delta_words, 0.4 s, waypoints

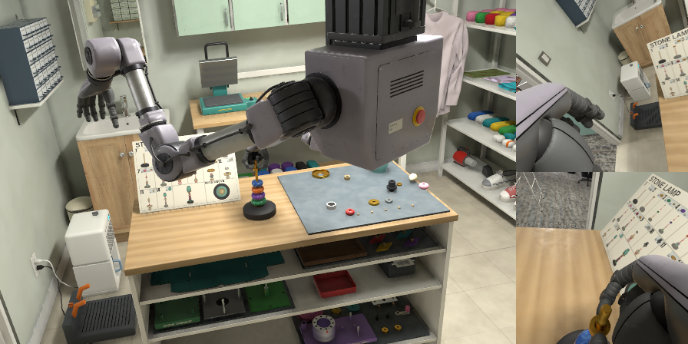R -64 716 1627, -8 92 -38, -93 7 36, 9, tips 16 28 108, 22 60 110, 5 44 67, -12 41 60, -27 39 55. L -455 366 1257, 0 100 0, 64 0 -77, 96, tips 15 12 123, 26 -105 124, 5 -106 125, -16 -106 122, -40 -102 103. Base. Camera 901, -3 41 91, 100 8 0

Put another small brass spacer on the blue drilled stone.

R down 45 tipaway 1 tipleft 1 close 3t500502500i500498499m500500500r500500500l500500500 L right 0
